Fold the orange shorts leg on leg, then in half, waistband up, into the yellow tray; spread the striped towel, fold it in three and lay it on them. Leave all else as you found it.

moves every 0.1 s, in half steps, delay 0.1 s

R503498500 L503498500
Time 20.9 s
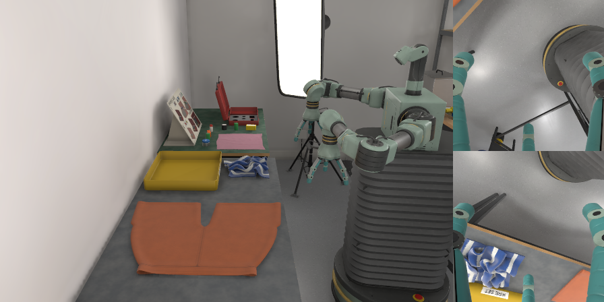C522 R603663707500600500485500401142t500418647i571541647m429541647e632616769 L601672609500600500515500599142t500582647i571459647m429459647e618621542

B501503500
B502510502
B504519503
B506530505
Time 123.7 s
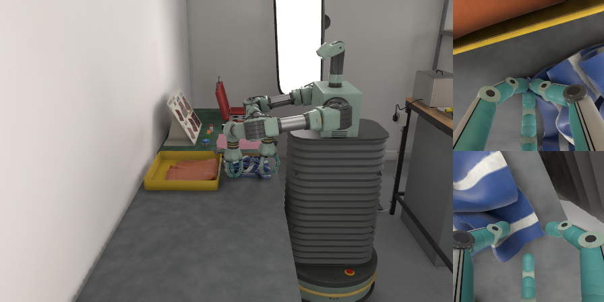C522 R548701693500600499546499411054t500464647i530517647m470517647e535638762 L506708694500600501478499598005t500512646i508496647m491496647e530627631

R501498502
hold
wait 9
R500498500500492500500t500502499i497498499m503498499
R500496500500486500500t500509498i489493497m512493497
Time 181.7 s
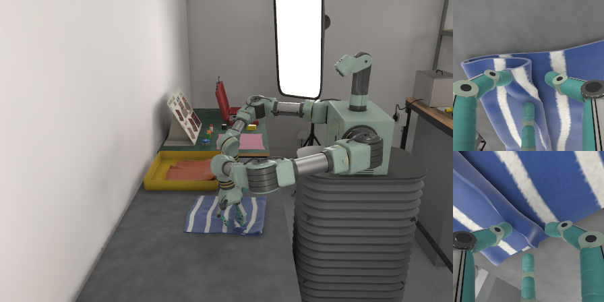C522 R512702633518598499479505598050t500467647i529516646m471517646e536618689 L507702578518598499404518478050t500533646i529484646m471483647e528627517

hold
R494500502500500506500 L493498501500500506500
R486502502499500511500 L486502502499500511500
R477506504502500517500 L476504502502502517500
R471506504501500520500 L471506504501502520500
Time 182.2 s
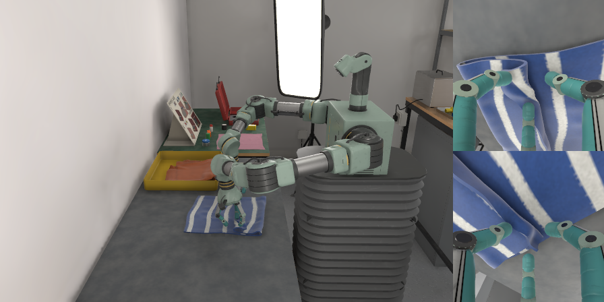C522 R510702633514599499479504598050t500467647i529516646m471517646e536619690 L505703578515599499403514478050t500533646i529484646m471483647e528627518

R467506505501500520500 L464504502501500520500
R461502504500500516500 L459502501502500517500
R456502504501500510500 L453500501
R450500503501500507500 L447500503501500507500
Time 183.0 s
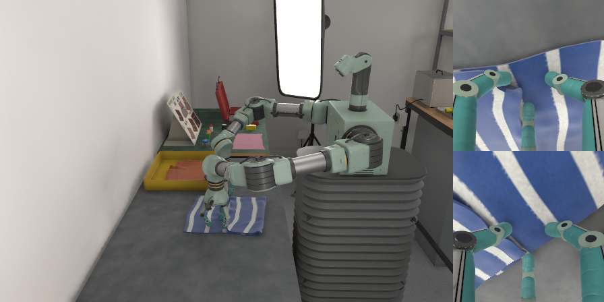C522 R494704634501600500479500598050t500467647i529516646m471517646e535619687 L488704579501600500402501479050t500533646i529484646m471483647e527627522

R450490506500522503500 L446490502500478503500
R453484506501530502500 L449482502501470502500
R457476508500534500500 L452474502498466501500
R460470508500534500500 L456470501498466501500
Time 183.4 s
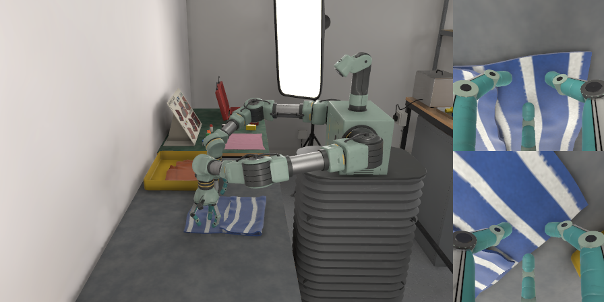C522 R485703635500600500491500600050t500467647i529516646m471517646e533620683 L478703579500600500406500467050t500533646i529484646m471483647e526627528

R464466507498532501500 L462466499498468501500
R470466508501530502500 L465466499501470502500
R474468507501526502500 L472466498501474502500
R480470504500522500500 L476472500500478500500
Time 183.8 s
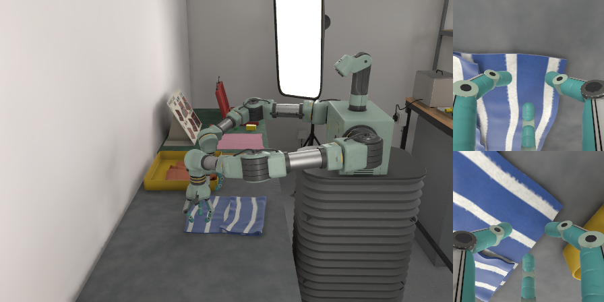C522 R479698637500600500510500599050t500467647i529516646m471517646e532619679 L471698579500600500414500449050t500533646i529484646m471483647e524625533

R487480503500514500500 L486480499500486500500
hold
hold
R503496500
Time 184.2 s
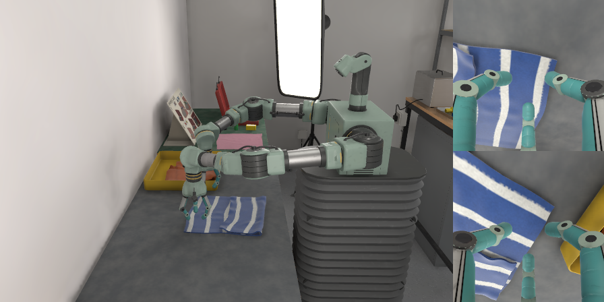C522 R476695637500600500518500598050t500467647i529516646m471517646e532617677 L468695579500600500418500443050t500533646i529484646m471483647e524624536

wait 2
R497502503500504500500 L497502500500496500500
R490508504498506501500 L490508501498494501500
R484514503498510501500 L484514500500490500500
R483520504501512502500 L482520500500488500500
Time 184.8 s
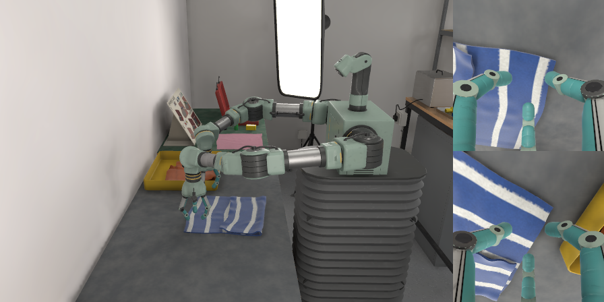C522 R475695638500600500520500598050t500467647i529516646m471517646e531618677 L468695579500600500419500441050t500533646i529484646m471483647e524624537

R483522504501514502500 L483524499500486500500
R486526502501514502500 L487526500498486501500
R491528502500512500500 L492528499500488503500
R497530500500508500500 L500530500
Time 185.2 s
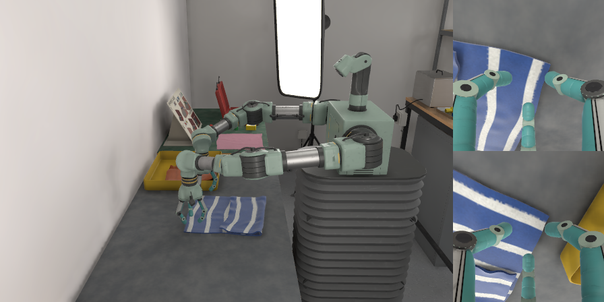C522 R472700638500600500527500596050t500467647i529516646m471517646e531621674 L464700579500600500424500435050t500533646i529484646m471483647e524627543

R500528500 L502530499
R503528500 L504526499500498500500
R503524500 L504524499
R503520500 L506520500
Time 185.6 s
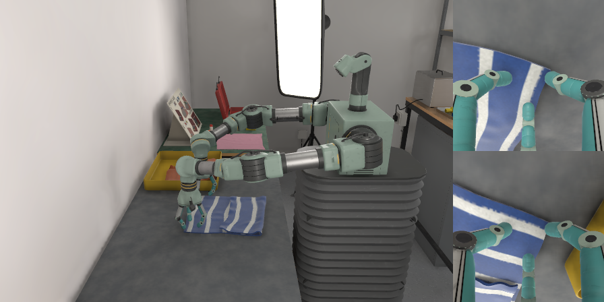C522 R471705638500600500530500595050t500467647i529516646m471517646e530625672 L463705579500600500426500433050t500533646i529484646m471483647e524631545

R504512499 L504512499
R504506499
hold
hold
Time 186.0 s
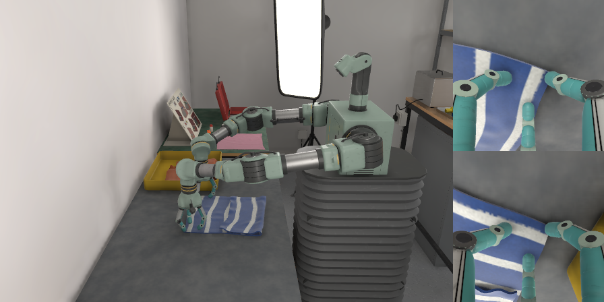C522 R471708638500600500531500595050t500467647i529516646m471517646e530627671 L463707579500600500426500433050t500533646i529484646m472483646e525633547

Li500500501
hold
Rt500505500i496498500m504498500 L507504499t500496500i496502500m504502500
R506500498
R507500499t500505500 L510504499t500496500i495502500m504502500
R509500498t500505500i496498501m503497501 Lt500496500i496502500m504502500
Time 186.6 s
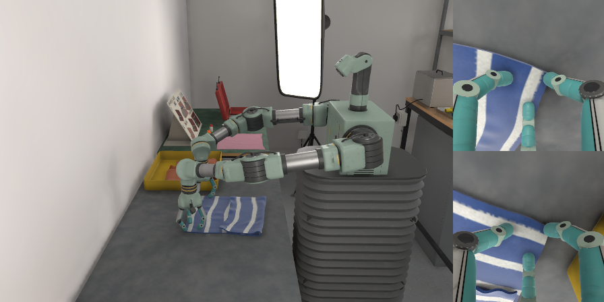C522 R471708638500600500531500595045t500470647i526515646m473516646e530627671 L463708579500600500426500433046t500530646i527485646m473484646e525633547

R510502499t500506499i496498500m503497500 L511504498t500496500i496502500
Rt500506499i496498500m504497500 L511504498t500496500i496502500m504502500
R508502501t500506500i495497500m504497500 L511504498t500496500i496502500m504502500
R508502501t500506500 L510504499t500496500i496502500
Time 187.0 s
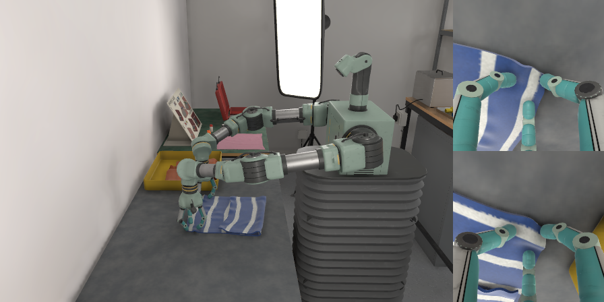C522 R472708638500600500530500595037t500474647i522513647m477514646e531627672 L464708580500600500426500433038t500525646i523487646m474486646e525633545

R510502499t500501499i496497500m504497500 L510504499t500496500i496502500m505502500
R510502499t500500499i495497500m504497500 L511504498t500496500i496502500m501499500
R510502499i495497500m504497500 L511504498t500496500i496502500
R510502499i495498500m504497500 L510504496t500496500i496501500
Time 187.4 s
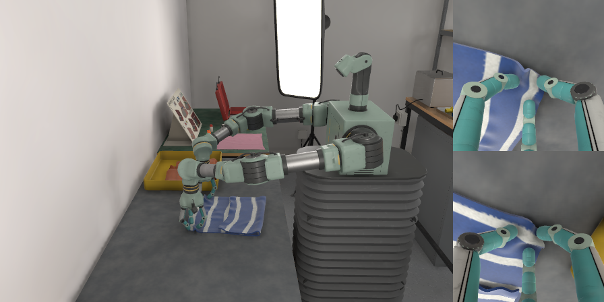C522 R473708637500600500530500595029t500474647i518510647m482511646e531627672 L465707580499600500426500433031t500520646i519490646m475487647e524632544

R510502499i495498500m504497500 L511504498t500496500i496501500
R510502499500500500500i495498500m504497500 Lt500495500i496501500
Ri495497500m504497500 L510504499t500495500i496502500
R509502498i495497500m504497500 L510504499t500495500i496502500
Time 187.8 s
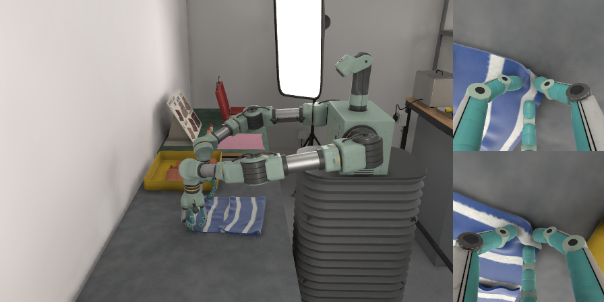C522 R474708637499600500530500595022t500474647i512507647m486509646e531626673 L466707580499600500426500432026t500516647i515491646m474487646e524632543

R509502498i495497500m504497500 L511504501t500495500
R510502496i494497500m504497500 L511504501t500495499i496502500
Ri494497499m505497500 L511504501t500494499i496502500
Ri497500499m506497500 Lt500494499
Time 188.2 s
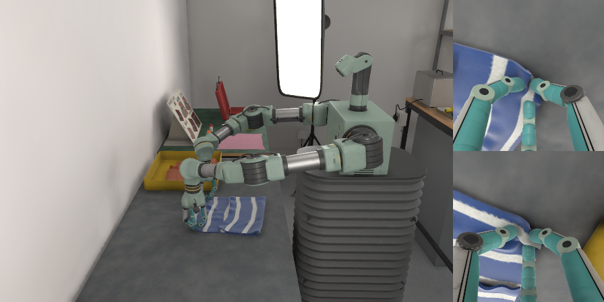C522 R474708637499600500530500595016t500475647i509504648m489506647e531626674 L467707580499600500426500432020t500511647i512493646m474487646e525632542

Rm507497499 Lt500499500i495503500
Rt500506498i489496494m509496495 Lt500495497i495504497m505502498
Rt500515494i477489486m519489487 Lt500486492i483510489m517509493
Rt500522489i468484475m528484477 Lt500477486i474515480m526515486
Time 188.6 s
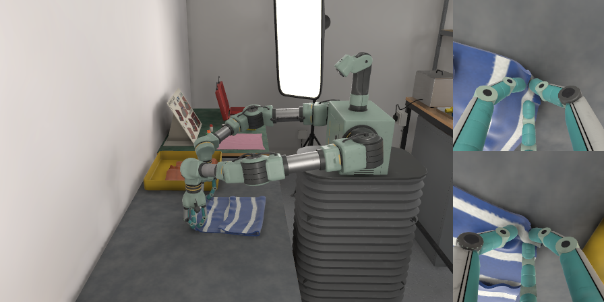C522 R475707637499600500530500595014t500476646i510503648m491505648e531626674 L467707580499600500426500432018t500510647i511494647m475486646e525632541

Rt500519490i467486474m530486476 Lt500476485i472517478m525514486
Lm516510490
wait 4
R504500502 L505500496
R504496502 L505498496
R504494502 L505496496
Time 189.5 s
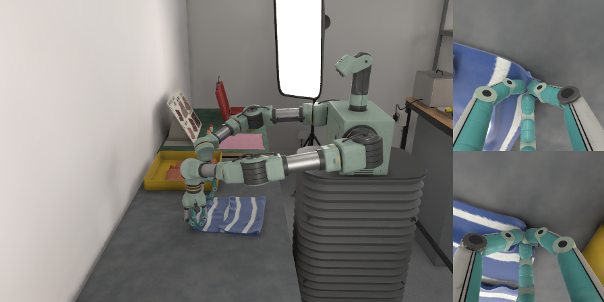C522 R475708637499600500530500595007t500483644i508499646m490501646e531626674 L467708580500600500426500433005t500507646i509493646m489493641e525632542

R504488502 L503490497
R507482502 L505482496
R507472502 L507474496
R511464501 L510464496
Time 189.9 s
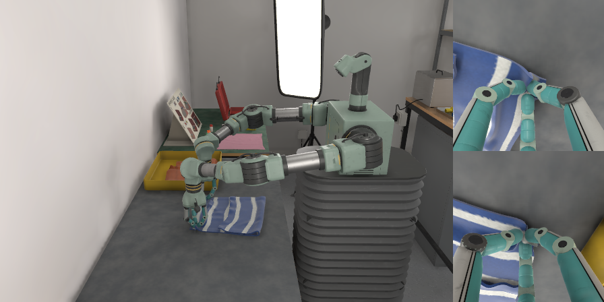C522 R475707637500600500530500595007t500483644i508499646m490500646e531625675 L467707581500600500426500433005t500506646i508492646m489493641e524631541

R513458502 L513460497
R517458501 L516456497
R517458501 L517458496
R514470501 L515468495
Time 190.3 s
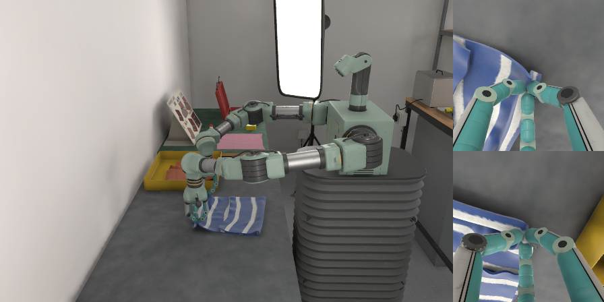C522 R477701637499600500530500595007t500483644i507499646m490500646e532621677 L469701580500600500426500433004t500506646i508492646m490493641e524628538

R508482501
hold
hold
hold
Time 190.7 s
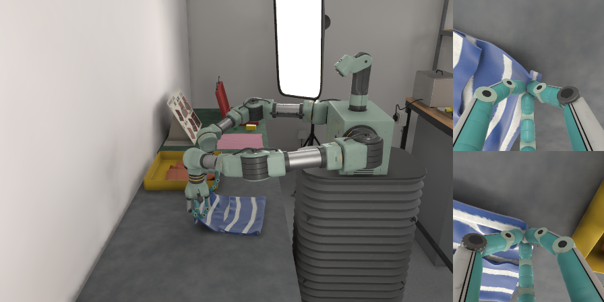C522 R478697637499600500530500595007t500483644i508499646m490500646e532618679 L470697580500600500426500433005t500506646i508492646m490492641e524625535

R508490501 L509492498
R516482500500500503500 L515484495500500503500
R521476500501500504500 L520478496500500506500
R524474498501500504500 L524474495
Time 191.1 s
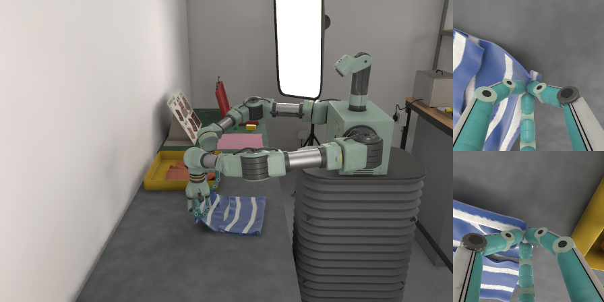C522 R479696636499600500530500595007t500483644i508499646m490500646e532617680 L471696580499600500426499433005t500506646i508492646m490492641e524625534

R527472498501500504500 L526474496500500506500
R530472498501500504500 L527474495500500506500
R533472498500500506500 L532474494500500506500
R536472498500500506500 L536474493500500506500
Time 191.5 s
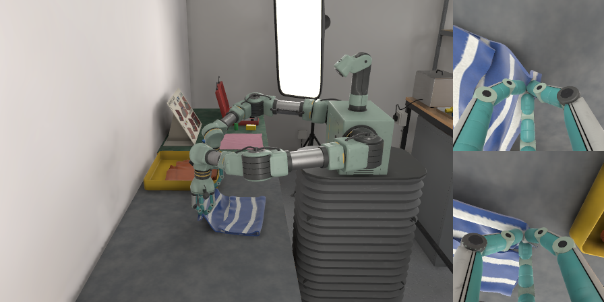C522 R483692636496600500530501595007t500483644i508499646m490500646e534614684 L475692580496600500426497433004t500506646i508492646m490493641e525622529

R540472497501500507500 L539474493501500507500
R544472496502502509500 L542474493501500510500
R547474496501502510500 L547474494501500510500
R550474497500500513500 L550476494500500513500
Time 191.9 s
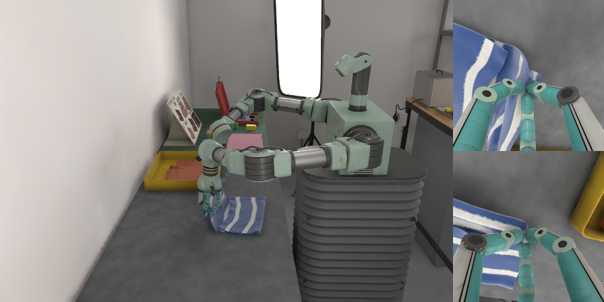C522 R490688635491600501530502595007t500483644i508499646m490500646e536610689 L482688579491600500426494433004t500506646i508492646m490493641e526619522

R554478495500500513500 L554478493500500513500
R556482494502500514500 L554482493502500514500m514510491
R557488496502500514500 L556488491502500514500
R557496496500500516500 L554496493500500516500
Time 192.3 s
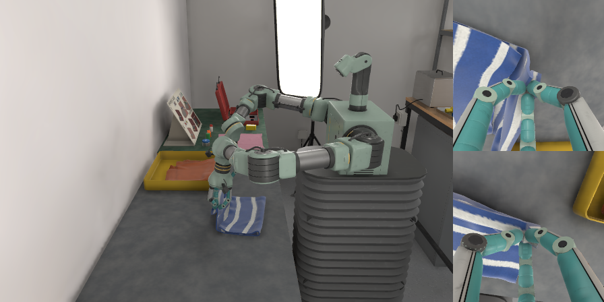C522 R498684634483599501530504595007t500483644i508499647m490500646e538607694 L490685578483599501427488433004t500507646i508492646m490493641e529617515

R557504496500500516500 L556504494500500516500t500477485
R557512496500500516500 L556510494500498516500
R556518497502500514500 L553516494499498514500i473519478
R553520497500500513500 L549518492500500513500m515510490
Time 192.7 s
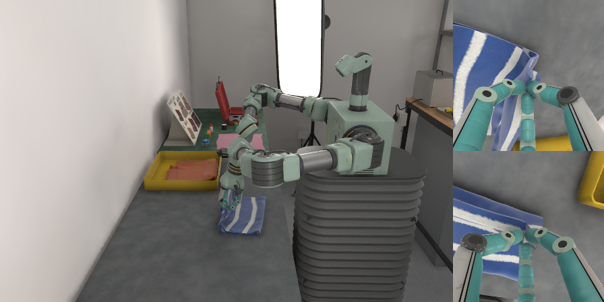C522 R507685634474597501529507595007t500483644i508499647m490500646e540607697 L499686577474597501428482433004t500506646i508492646m490493641e531618510

R547522496500500513500 L544522493500500513500
R544524496500500513500 L542522493500500513500
R540528497502500511500 L539526496500500513500
R537530497502500511500 L536526496500500513500
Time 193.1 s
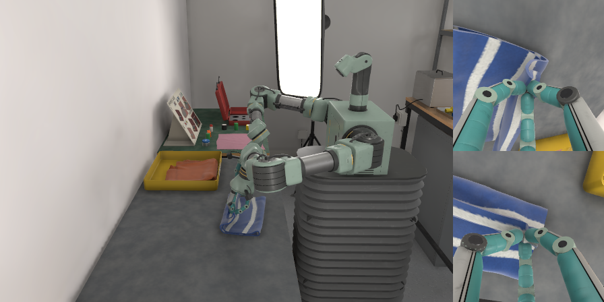C522 R514689633467594501529509595007t500483644i508499647m491500646e540609698 L506690576467594502430477433004t500506646i507492646m490492641e532621507

R533530498501502510500 L533528495499500511500
R531532499501502510500 L530530495499500511500
R527530501501500510500 L526528496501498510500
R524530500502500509500 L523528496501498510500
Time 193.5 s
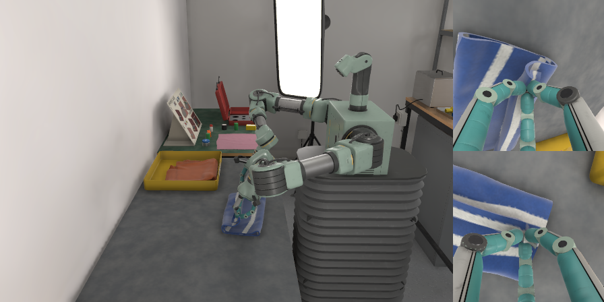C522 R519695632461592502529510595006t500483644i508499647m491500646e539613696 L511695576461592502431472433004t500506646i507492646m490492641e532624507

R520528499501500507500 L520526496501500507500
R517524498501500507500 L516522497500500506500
R513516500 L511514498
R508508501
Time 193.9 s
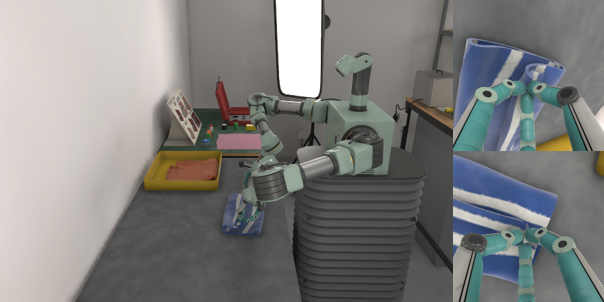C522 R522699632457590502528511595006t500483644i508499647m491500646e538617694 L513700576457590502433470433004t500506646i507492645m490492641e532628507

hold
hold
hold
R503498500500500497500t500516492i469488476m529489478 L503498497499500498500i474519479m514510490
R504498502500500494500t500509495i480494485m519495486 L503498497499500496500t500489491i484513487m507506495
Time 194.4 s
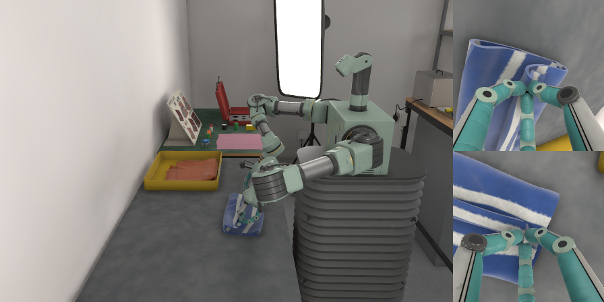C522 R522700632456590502528512595006t500483644i508499647m491500646e538618694 L514700576457590502433469432004t500506646i507492645m490492641e532629507

R503498503499502490500t500494501i503507497m498507498 L500498497499500493500t500510499i505501498m492497502
R503498503501502489500t500484503i519517500m482516501 L500498497499500490500t500520500i520492501m482491505
R501500502501500486500t500482503i522518500m479517501 L500498497498498486500t500526501i523489501m480490505e499490498
R502498499500500484500t500488502i520514501m481512501 L503498500500500484500i519490502
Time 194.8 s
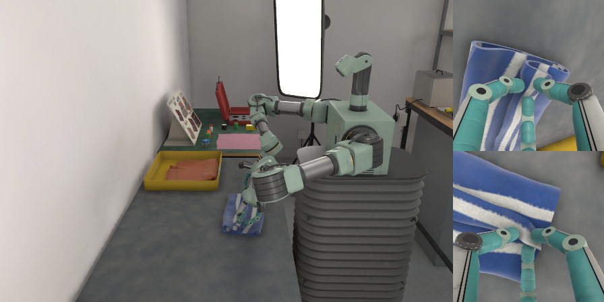C522 R523700632461592502529510595028t500473646i517509646m482510646e538618695 L514700575461592502432472433027t500521646i517490645m480488645e533629507

R503498500500500484500i509506500m492505500 L500498500500500484500t500509501i508496501m494497501
R503498500498500483500t500499500i502501500 L503498500500500484500
R503498500500500484500i500499501 L502496499498500483500
R503498500498500483500t500501500m501499501 L503496500498500483500
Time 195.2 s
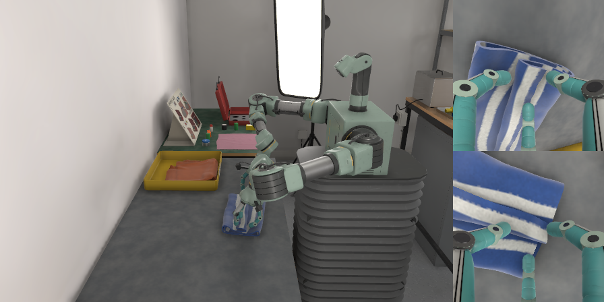C522 R523701632470595502529507595053t500465646i530518646m470518646e539618696 L514701575470595501429478433053t500534647i530483647m470483646e532627507

R503498500500500484500 L500496500500500484500
R502496499498500486500 L501498502500500487500
R502498499498500489500 L503498500499500490500
R503498500499500490500 L503498500499500490500
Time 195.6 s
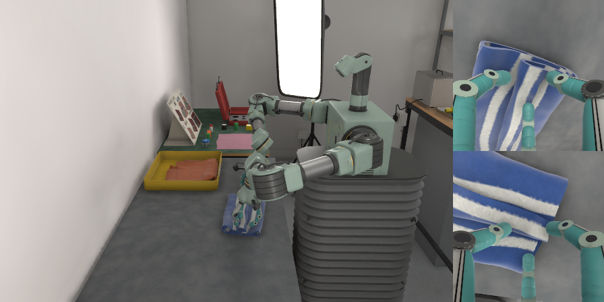C522 R523701632479598501530505595052t500466647i530517647m471517647e539618697 L514701575479598501428485433053t500534647i530483647m470483646e532627507

hold
hold
hold
hold
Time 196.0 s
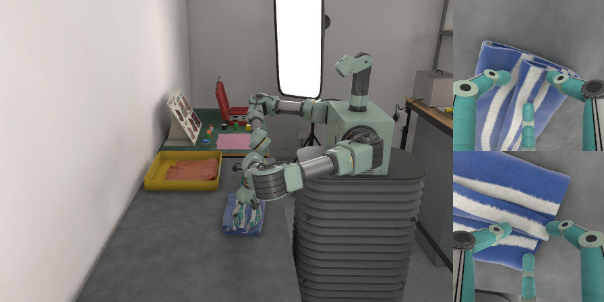C522 R524701632483598501530504595052t500466647i530517647m471517647e539618697 L514701575482598500427487433053t500534647i530483647m470483646e532627507

R496496498500504497500 L498496501500496497500
R489494496499506493500 L495496504499494493500
R485492495500510487500 L491494505500492487500
R485492495498510486500 L491494505498490486500
R485494495500512484500 L491494505500488484500
